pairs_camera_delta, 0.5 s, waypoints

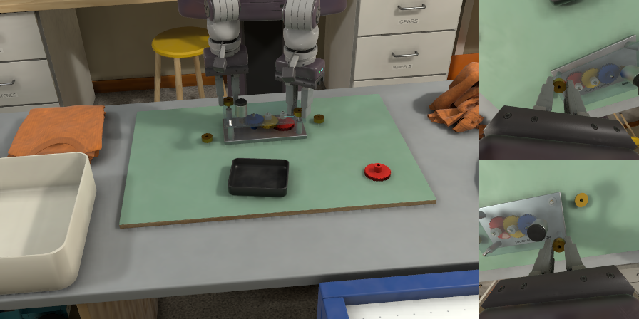R -27 -143 1288, 4 80 60, -100 8 -4, 23. L 133 -113 1235, 4 80 59, -86 -28 44, 23. Base. Camera 1493, -5 -80 -59

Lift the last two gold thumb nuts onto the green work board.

R: position x=-14 y=-15 z=-10 rotation rx=+1.1 ry=+19.9 rz=+14.6 grip=-5 | L: position x=+12 y=-15 z=-9 rotation rx=+1.1 ry=+20.1 rz=+15.0 grip=-4 | base forward=+0 left=+0 turn_left=+0.0
